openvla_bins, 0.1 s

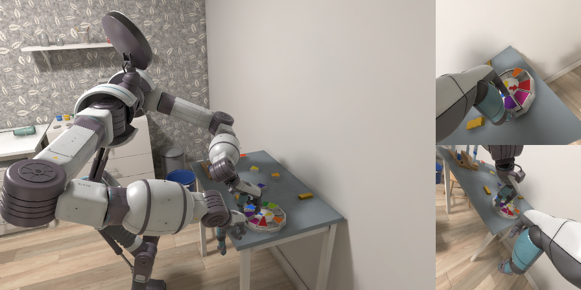R 49 345 1013, 3 91 40, 66 -32 68, 46, tips 21 12 153, 22 103 155, 9 54 93. L 140 294 1250, 2 91 41, -95 15 -29, 21, tips 21 -29 153, 22 -85 155, 9 -56 78. Base. Camera 828, -3 -92 -40

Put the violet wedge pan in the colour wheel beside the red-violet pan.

128 128 128 128 128 128 100 128 128 128 128 128 128 128 128 128 128 130 129 128 128 128 13 128 128 128 128 128 128 128 128 128 128 128 128
